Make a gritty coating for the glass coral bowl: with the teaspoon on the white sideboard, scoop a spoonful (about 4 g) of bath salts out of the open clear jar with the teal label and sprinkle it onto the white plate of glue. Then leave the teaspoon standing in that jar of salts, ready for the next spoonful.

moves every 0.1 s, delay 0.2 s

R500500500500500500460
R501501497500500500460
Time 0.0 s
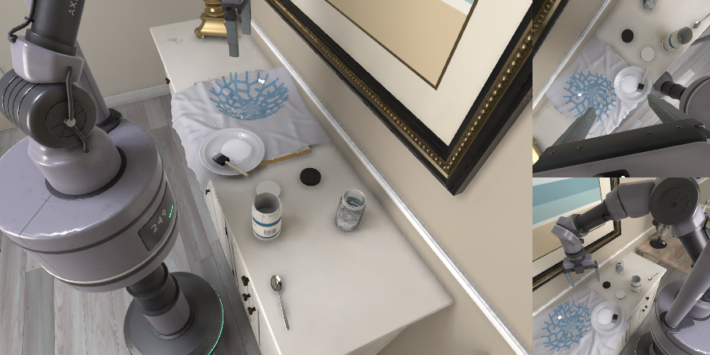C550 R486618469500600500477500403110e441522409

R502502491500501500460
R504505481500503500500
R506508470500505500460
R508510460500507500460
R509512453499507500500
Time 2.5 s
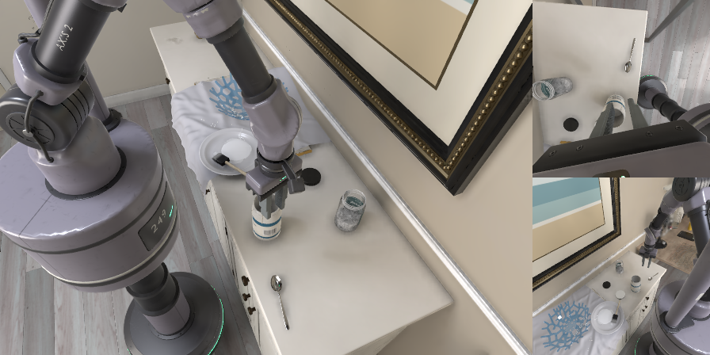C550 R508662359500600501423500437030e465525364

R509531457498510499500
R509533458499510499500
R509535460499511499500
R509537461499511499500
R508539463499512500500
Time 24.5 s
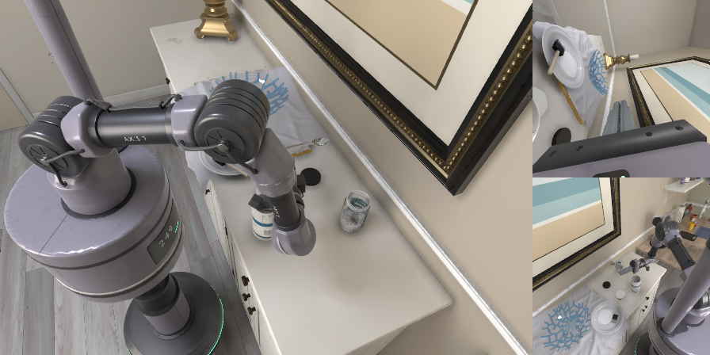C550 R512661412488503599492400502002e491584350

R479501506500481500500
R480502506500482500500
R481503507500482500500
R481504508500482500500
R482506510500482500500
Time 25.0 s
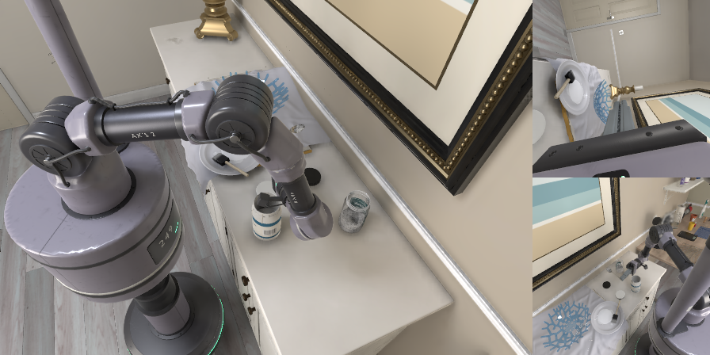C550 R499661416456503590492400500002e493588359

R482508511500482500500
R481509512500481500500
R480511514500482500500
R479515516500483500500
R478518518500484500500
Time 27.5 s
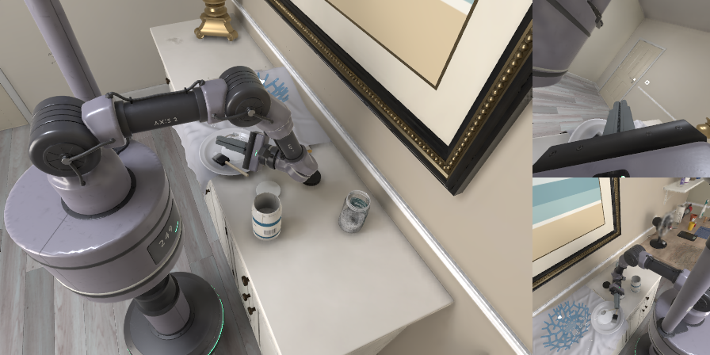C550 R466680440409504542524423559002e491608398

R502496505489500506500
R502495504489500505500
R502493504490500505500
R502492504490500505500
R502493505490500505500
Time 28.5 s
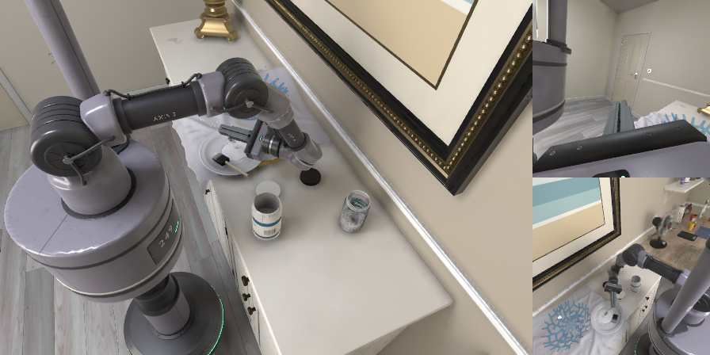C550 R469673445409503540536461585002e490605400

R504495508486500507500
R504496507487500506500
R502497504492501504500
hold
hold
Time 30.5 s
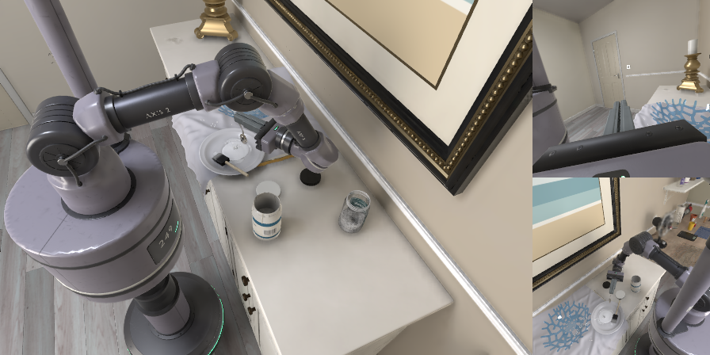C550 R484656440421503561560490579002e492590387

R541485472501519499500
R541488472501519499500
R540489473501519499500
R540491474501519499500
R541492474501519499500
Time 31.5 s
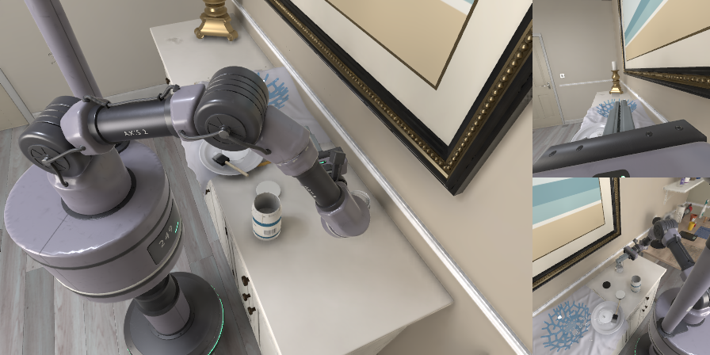C550 R529643409479504598597485521002e491581352

R540500478500520499500
R539503478500520499500
R538507479500518499500
R532513482500512500500
R523520487500506500500
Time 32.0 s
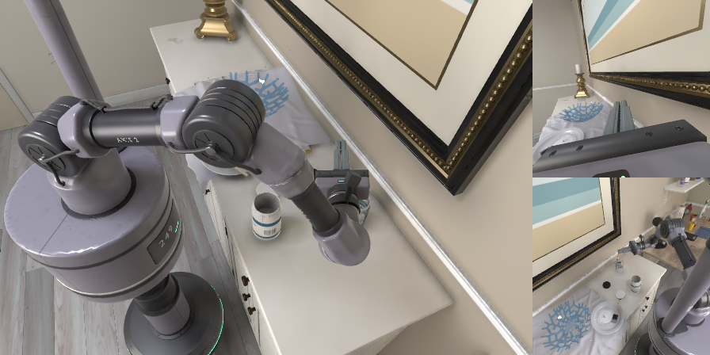C550 R550642396516503599597483485002e489581344

R512527493
R504533498
R501538501500500501500
R502540501500500502500
R502537501
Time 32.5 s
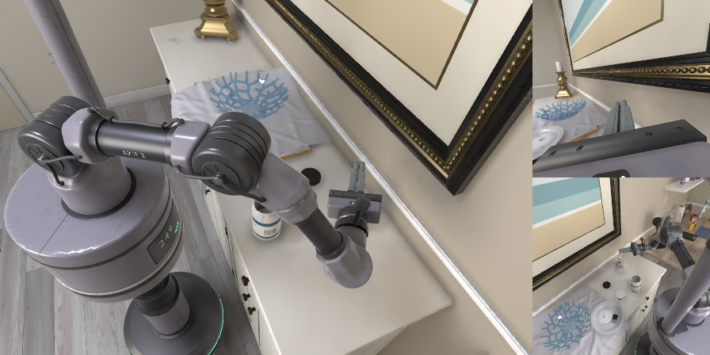C550 R560654390526502596595483474002e491594341

R500533500
R500527500
R501523500
R501518500
R501515500500501499500
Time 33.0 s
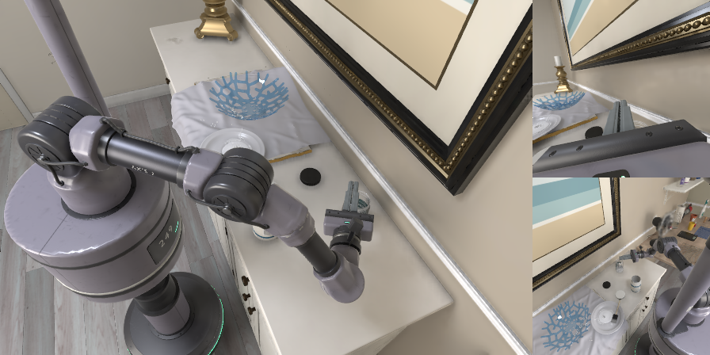C550 R561672390526502597595484475002e492612341

R501511500
R500507500
hold
R500501500
hold
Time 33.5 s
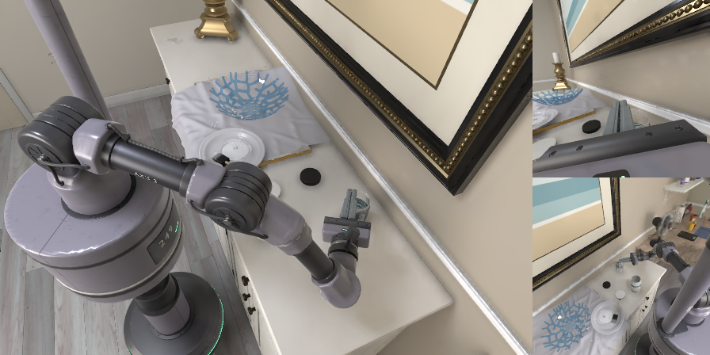C550 R561680390527502596595483474002e492620341

hold
R500500500500500499526
hold
hold
hold
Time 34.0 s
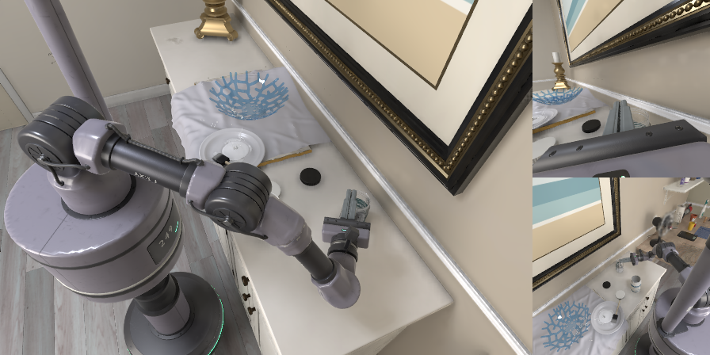C550 R561680390527502596595483474002e492620341

hold
hold
hold
R499498497
R498496493
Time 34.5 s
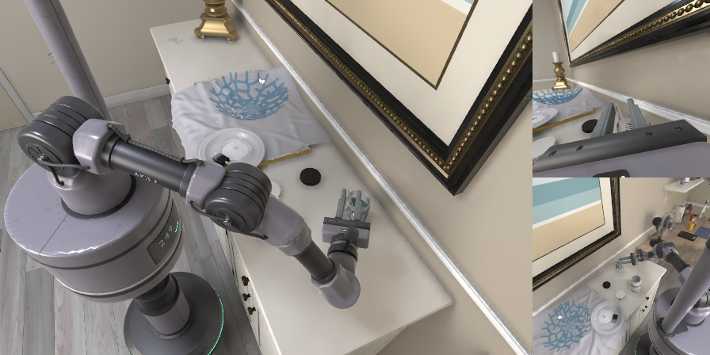C550 R561680390527502596595483474028e492620341

R496491487
R495486482
R494479479
R494474478
R494474480
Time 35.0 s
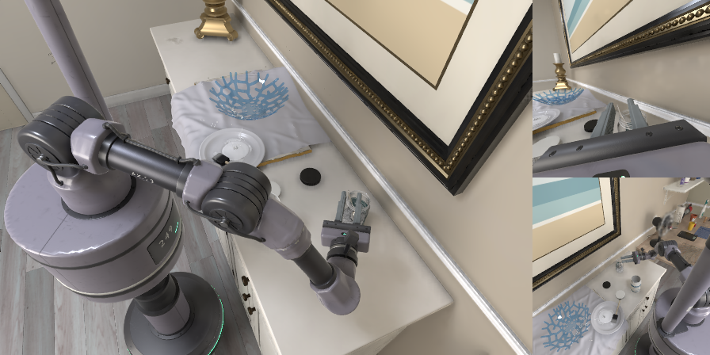C550 R560676385527502596595483474028e491616338

R495477484
R497483489
R499489494
R500494498
R500498499
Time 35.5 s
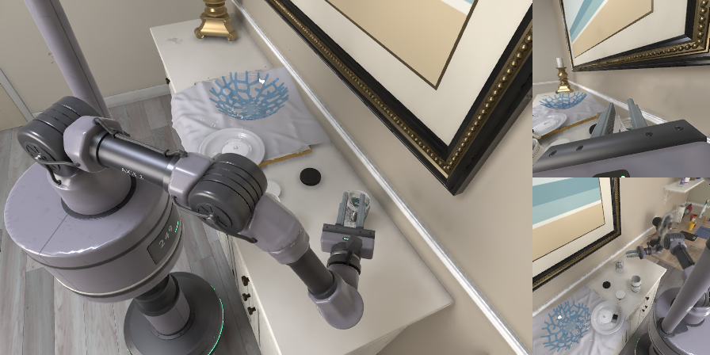C550 R557664375527502596595483474028e489605332

hold
hold
hold
hold
hold
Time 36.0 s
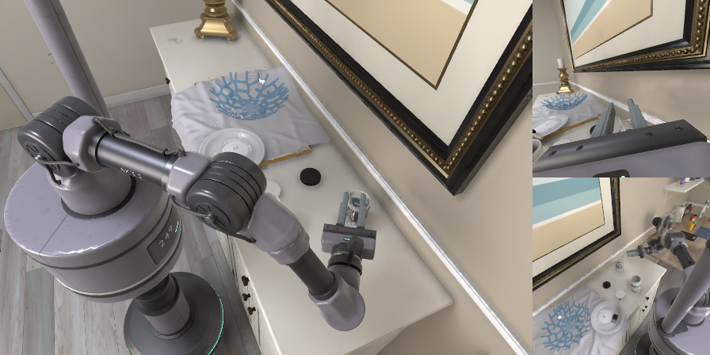C550 R557663374527502596595483474028e489604332

hold
hold
hold
hold
hold
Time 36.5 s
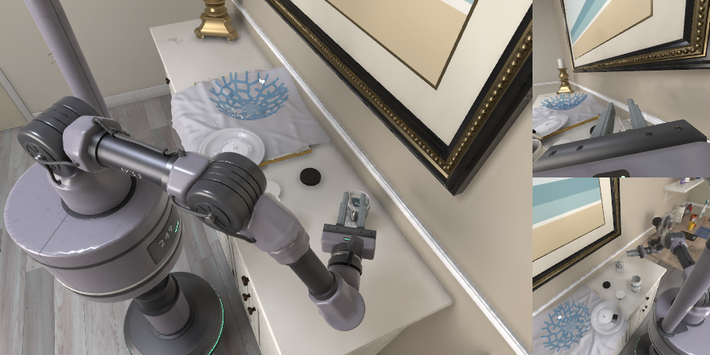C550 R557663374527502596595483474028e489604332

hold
hold
hold
hold
hold
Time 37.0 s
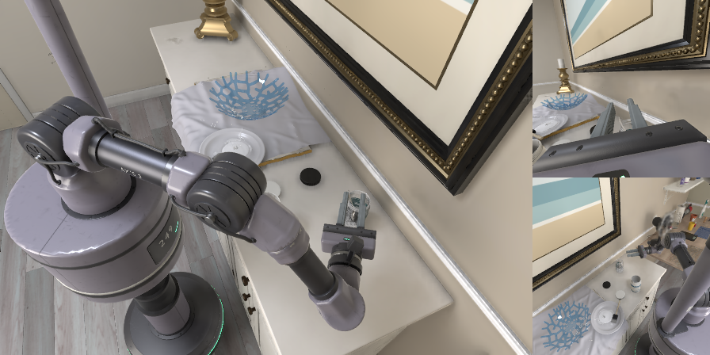C550 R557663374527502596595483474028e489604332

hold
hold
hold
hold
hold
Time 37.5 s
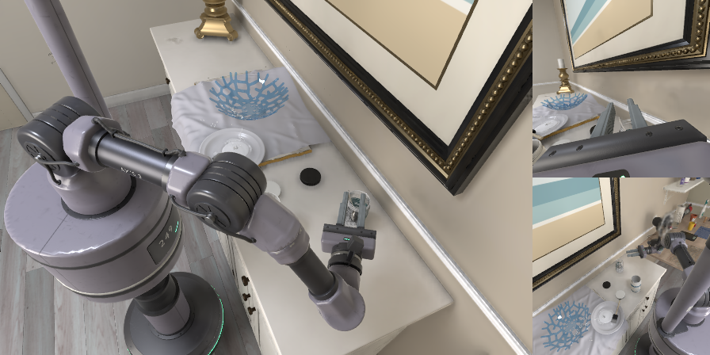C550 R557663374527502596595483474028e489604332

hold
hold
hold
hold
hold
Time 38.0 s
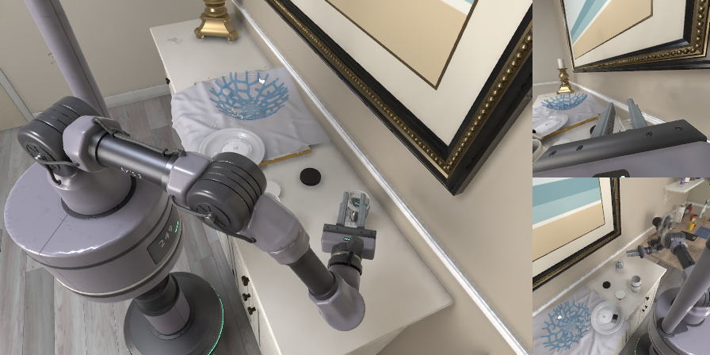C550 R557663374527502596595483474028e489604332

done
